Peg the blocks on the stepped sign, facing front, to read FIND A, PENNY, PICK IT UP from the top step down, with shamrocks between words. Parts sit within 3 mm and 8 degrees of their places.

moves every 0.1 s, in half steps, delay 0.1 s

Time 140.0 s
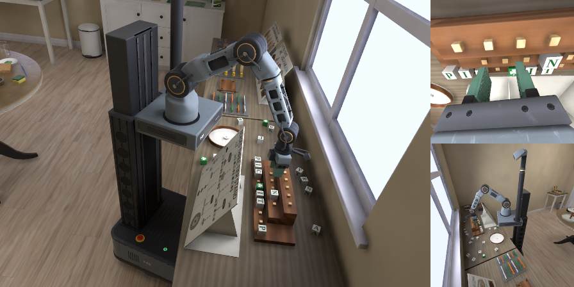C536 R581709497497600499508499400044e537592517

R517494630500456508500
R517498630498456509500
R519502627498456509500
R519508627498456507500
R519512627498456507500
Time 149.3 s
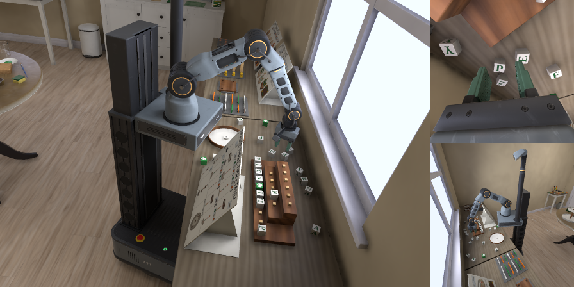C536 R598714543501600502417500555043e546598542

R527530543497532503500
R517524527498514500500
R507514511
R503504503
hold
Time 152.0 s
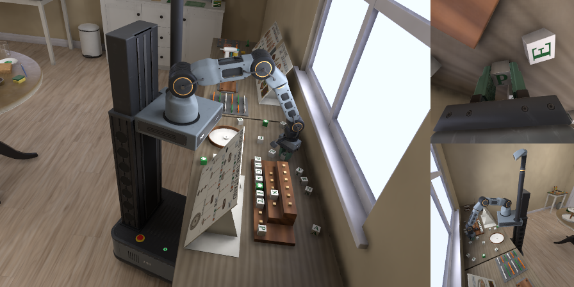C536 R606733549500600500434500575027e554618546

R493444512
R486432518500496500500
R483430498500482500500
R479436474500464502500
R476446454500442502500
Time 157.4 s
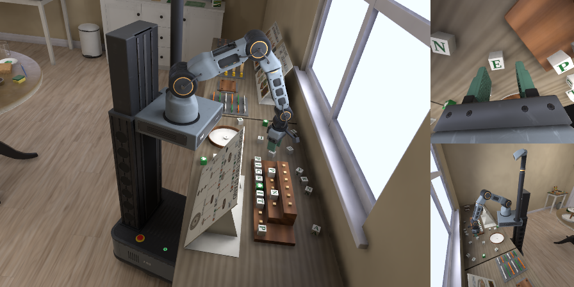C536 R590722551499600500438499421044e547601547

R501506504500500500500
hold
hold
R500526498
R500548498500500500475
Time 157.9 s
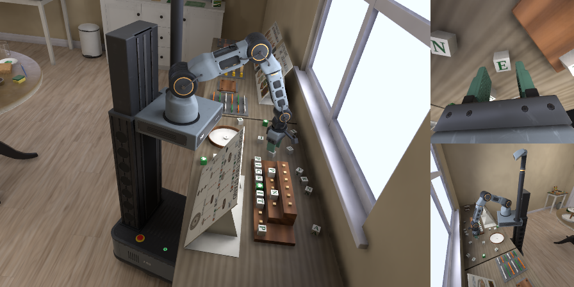C536 R591725553500600500438500422044e548603549

R500542500
R500522500
hold
R500502500
hold
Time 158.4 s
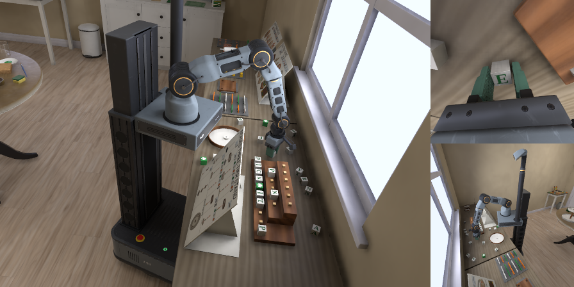C536 R590733553500600500438500422029e551609549

R500500500
hold
hold
R500482498
R500460492500498500500
R494436467500492500500
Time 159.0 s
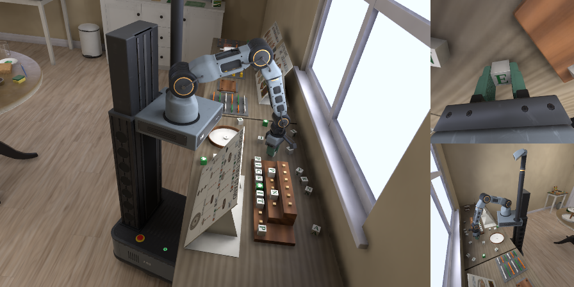C536 R591730553500600500438500422027e551608549

R489420437500484500500
R485418413502474500500
R481424398500466502500
R477438388499464502500
R475452383500462500500
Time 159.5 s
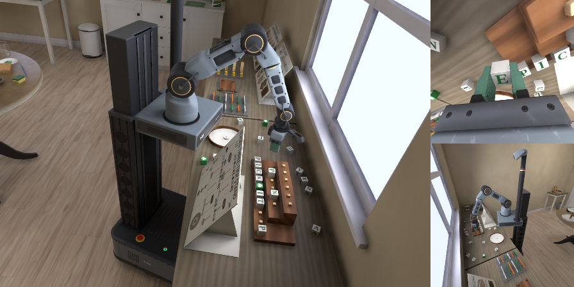C536 R586710532500600500457500410027e541591537

R476470376500462500500
R477488374498464500500
R477510380498470500500
R478528394498476500500
R487538429500484500500
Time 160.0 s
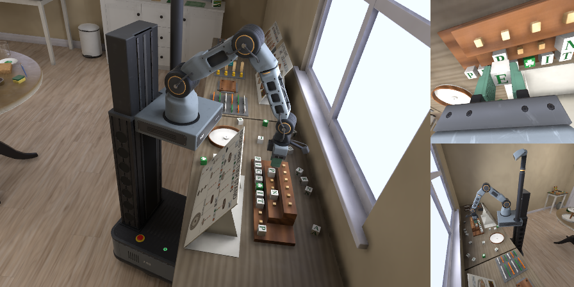C536 R579706499500600500487500401027e534587519

R494538467
R498524490498498500500
R500508498
hold
hold
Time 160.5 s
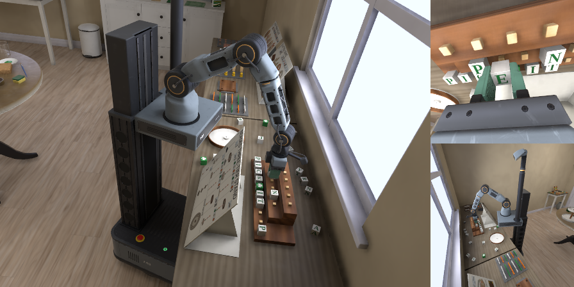C536 R578712492500600500493500400027e536593513

R500516500
R500528500
R500530500
R500524500
R500520500
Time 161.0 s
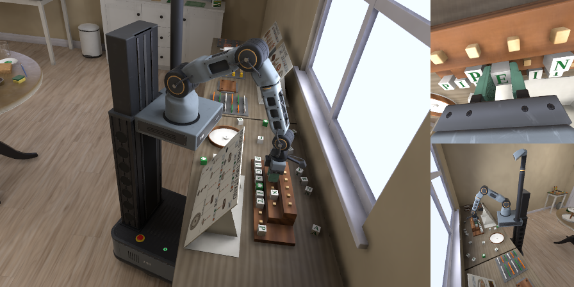C536 R578717492500600500493500400027e538596512

R500518500
R500510500
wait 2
R500502500500500500510
R500502500500500500506
hold
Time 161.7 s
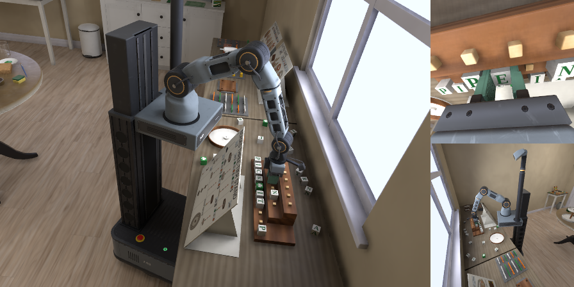C536 R578720492500600500492500400027e540598511

hold
hold
R500498500
hold
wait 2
R500478498
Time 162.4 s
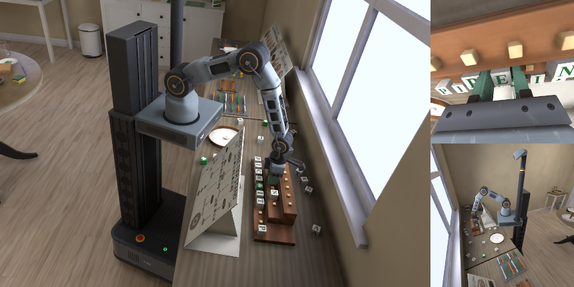C536 R578720492500600500492500400033e540598511

R503454503500502500511
R512442524500506500500
R525444550500512500500
R543456582500526502500
R555472606500540502500
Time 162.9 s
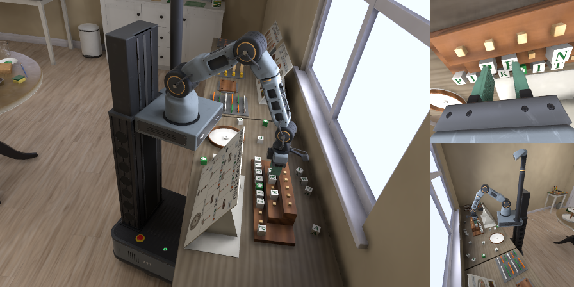C536 R581709497500600500487500401034e536590517

R559490615500550500500
R558504618500554500500
R557518616500554500500
R557530616500554500500
R556542612502554500500
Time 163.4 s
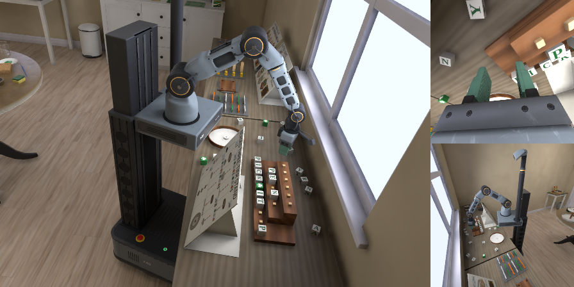C536 R597707528500600499445499417044e543593534

R553552608502552500500
R552558603500544498500
R547558591500534498500
R532548564501520498500
R517536537502508500500
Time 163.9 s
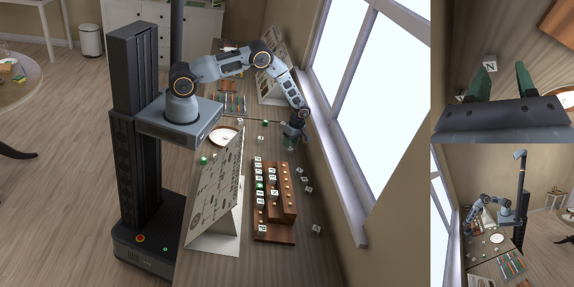C536 R612720557500600499414499448044e552612550

R508518517
R503506505
hold
hold
R501526498500504500500
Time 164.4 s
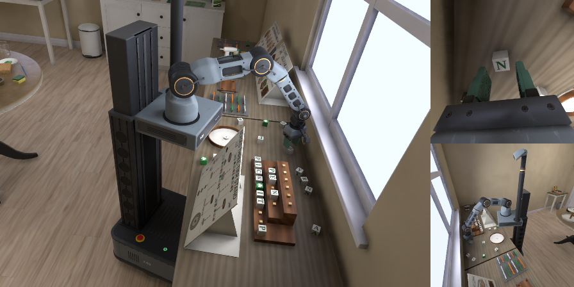C536 R614725562500600500413500451044e553618553

R503546497500506500475
R501542498
R500522500500502498500
R500508500
hold
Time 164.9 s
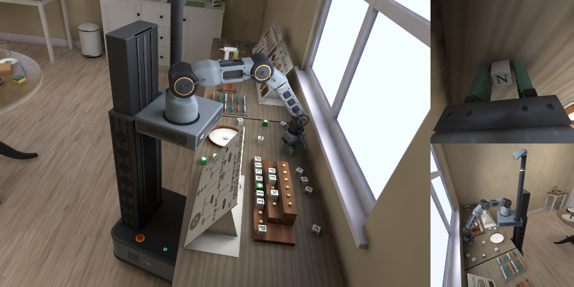C536 R615733562500600500411500454037e555624553

hold
hold
hold
hold
R500484498
R496464491500498500500
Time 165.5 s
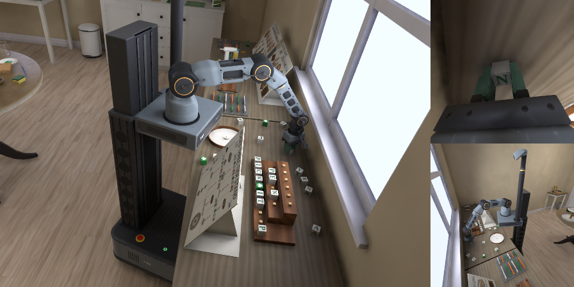C536 R615733562500600500411500454027e555624553

R486444466500492500500
R473432439500484500500
R463430416500472502500
R458436403500462502500
R454446398500458502500
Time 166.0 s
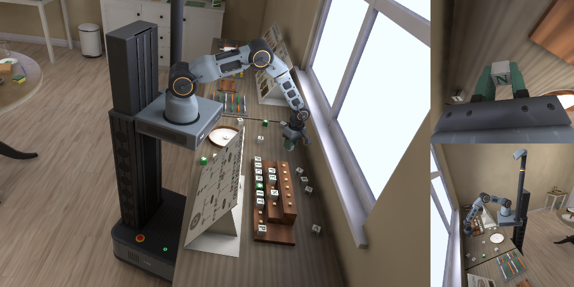C536 R608716547500600500420501440027e551608546

R453452392500456500500
R452460390498454500500
R450468389498454500500
R450478387500454502500
R449486383500454502500
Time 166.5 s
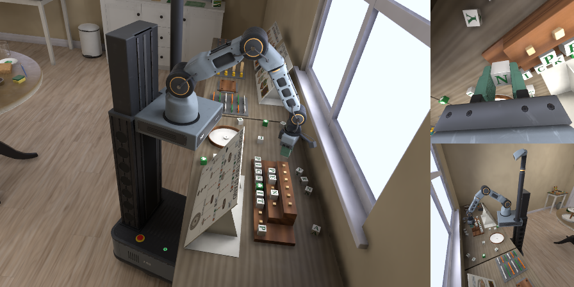C536 R594705517501600500452501412027e541592530

R449496383500454500500
R447506385498456500500
R451520393498464500500
R459532407500476500500
R473536439500486500500
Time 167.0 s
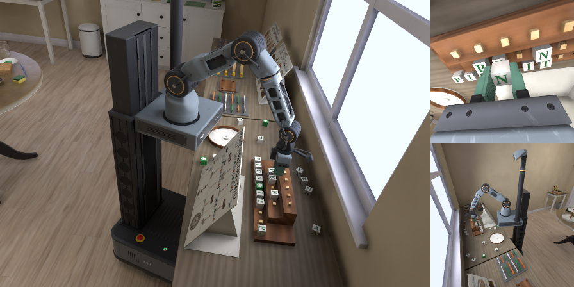C536 R581706490500600500486500401027e535590513

R486534468498494500500
R495520489
R499506496
hold
hold
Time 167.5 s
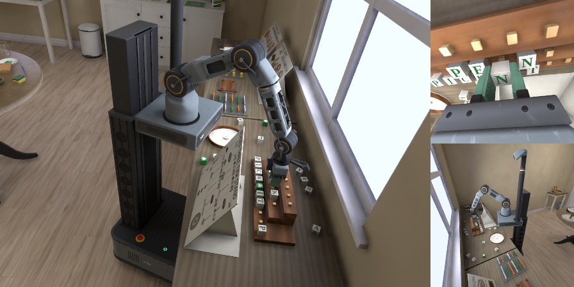C536 R577712481500600500493500400027e535595507

R500514500
R500528502
R500530502
R500524500
R500520500
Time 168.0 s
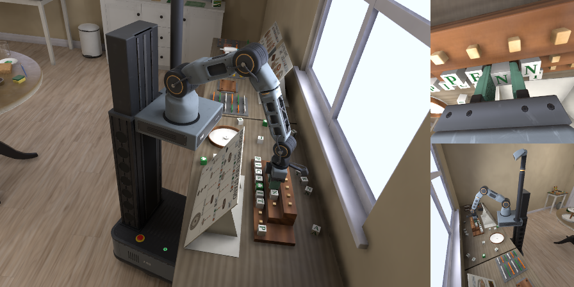C536 R577718481500600500493500400027e537598506

R500520500
hold
R500504500
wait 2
R500502500500500500510
R500502500500500500506
hold
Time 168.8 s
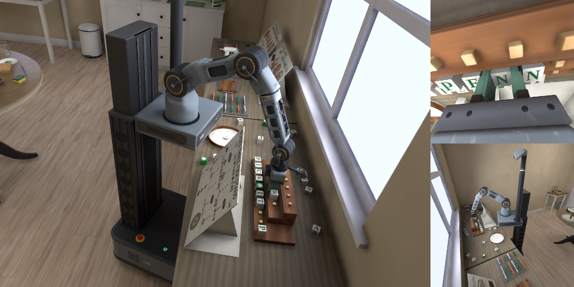C536 R577720481500600500493500400027e538600505

R500500500
hold
hold
hold
hold
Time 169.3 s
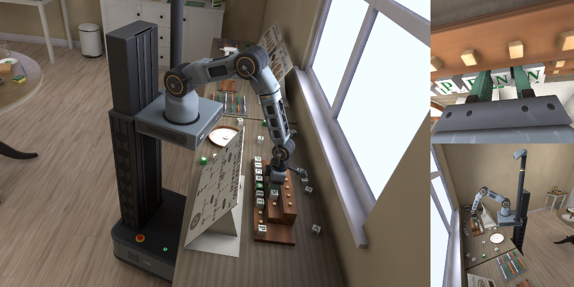C536 R577720481500600500493500400037e538600505

hold
hold
hold
R500478500
R503456503500498500511
R515452519500494500500
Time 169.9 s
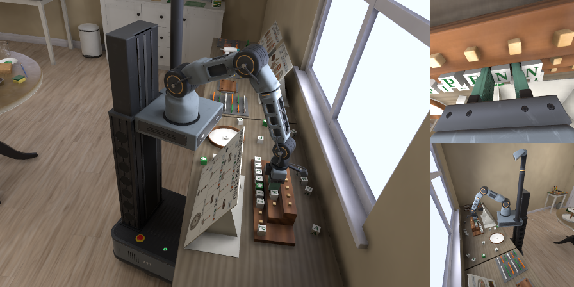C536 R577717481500600500493500400033e537599506

R530458538500488500500
R548460562500468500500
R563460581500450500500
R570474592500440500500
R571494596502436501500
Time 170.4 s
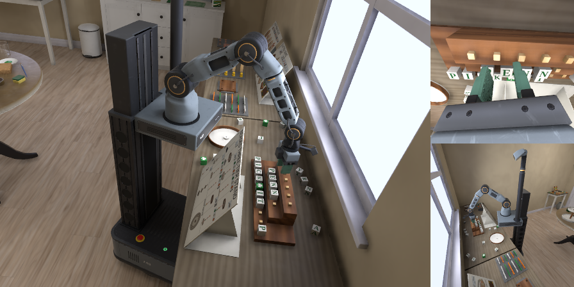C536 R587706494500600499516499401036e538592516

R570518594502434501500
R570536590502436500500
R560554578501446498500
R546562563500458498500
R528556536500476500500
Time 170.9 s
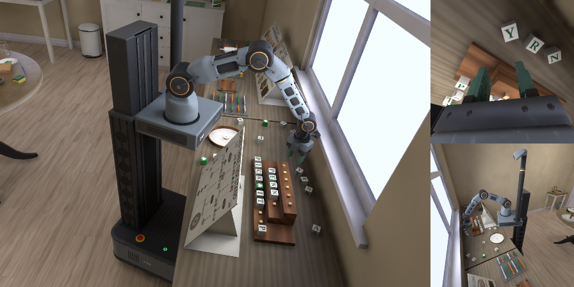C536 R608714521500600500572500430044e548603529

R512542516502490500500
R503522503
hold
hold
R511510495
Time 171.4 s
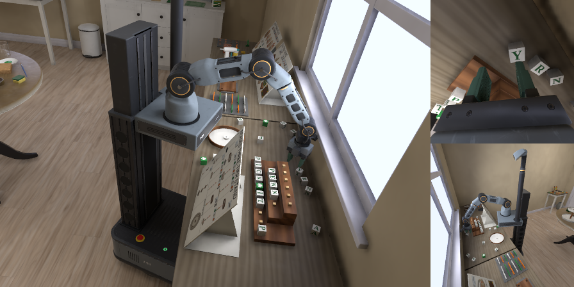C536 R611721524500600500577500436044e552612532

R523522492
R531536490500498500500
R534542489
R523542492
R507536496
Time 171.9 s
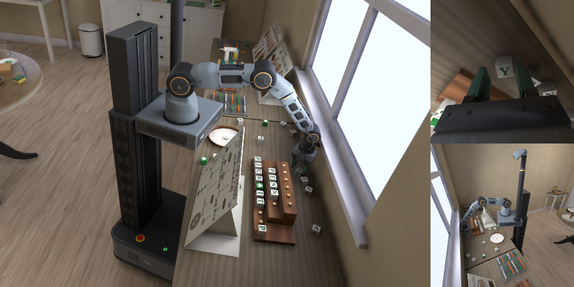C536 R618729522500600500578501437044e555622531

R500520498
hold
R500500500
R498500500500500500475
hold
hold
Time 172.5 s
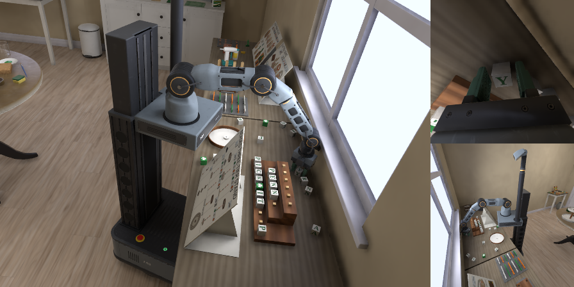C536 R618733522500600500577500437044e556627531

hold
hold
hold
hold
hold
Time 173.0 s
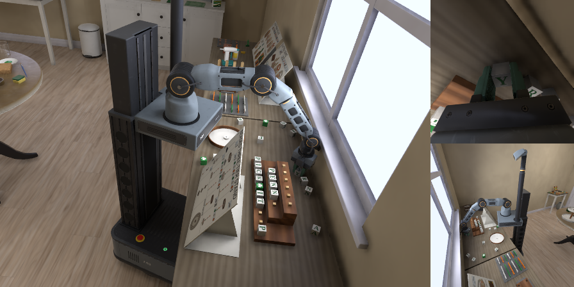C536 R618733522500600500578500437027e556627531

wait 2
R500482500
R494462501
R473440509
R455426509
R457416494500508500500
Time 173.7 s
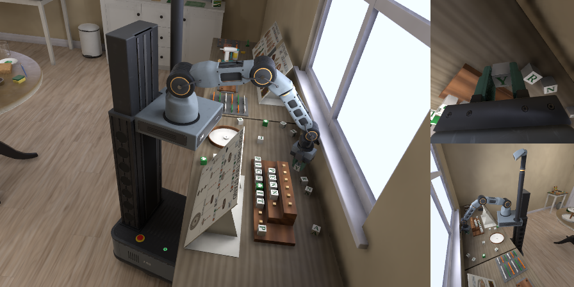C536 R615725523500600500577500437027e554618531

R467416473500516502500
R464424439500530502500
R452436407499542502500
R444450390500548502500
R444464388500552500500
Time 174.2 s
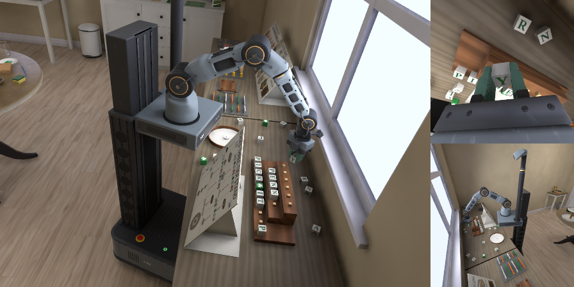C536 R603704511500600500562500421027e544597525

R441478385498552500500
R440492383499550502500
R440508383500550502500
R441524385500550500500
R445540394498542500500
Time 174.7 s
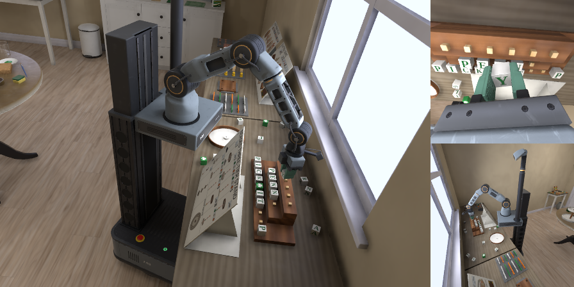C536 R585700476500600501513501401027e534592509

R453550411498532500500
R471548441498518500500
R487540472498506500500
R496524491
R498508499500500500500
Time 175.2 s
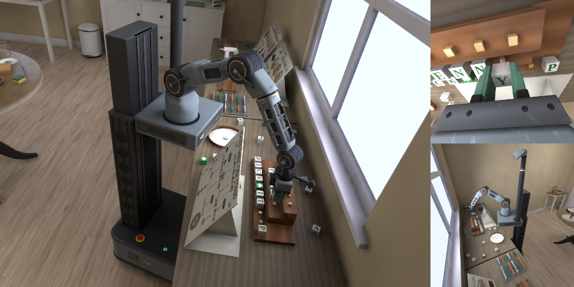C536 R576712459500600500493500400027e532601497

hold
R500500502
hold
hold
R502514500
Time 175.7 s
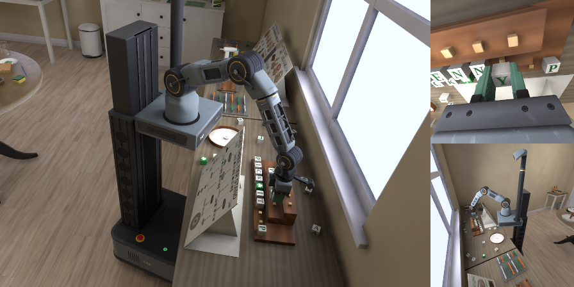C536 R576712459500600500493500400027e532601496

R502528500
R502528500
R500524500
R500520500
R500520500
